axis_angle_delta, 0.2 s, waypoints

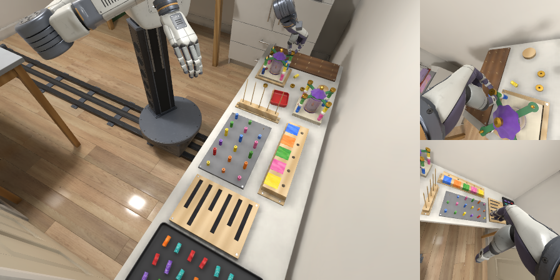R 503 -149 1089, 0 0 -100, 100 0 0, 96, tips 15 -12 123, 21 106 124, 4 106 125, -13 107 122, -28 104 102. L 513 424 919, 1 -1 -100, -36 -93 1, 7, tips 15 -31 124, 15 -62 125, 7 -45 62, -10 -42 56, -22 -42 51. Base. Camera 1014 -471 1517, -44 38 -81, 61 79 4

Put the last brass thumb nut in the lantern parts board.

right position: 0.0 0.0 0.0; rotation: 0.87 0.49 0.09 0.1
left position: 0.0 0.0 0.0; rotation: 0.01 0.02 1.00 28.2; gripper: 0.0; thumb: 0.3 -1.7 -0.5; index: 0.2 1.7 -0.6; middle: 0.0 0.0 0.0; ring: 0.0 0.0 0.0; little: 0.1 0.0 0.0
base: 0.0 0.0 0.0
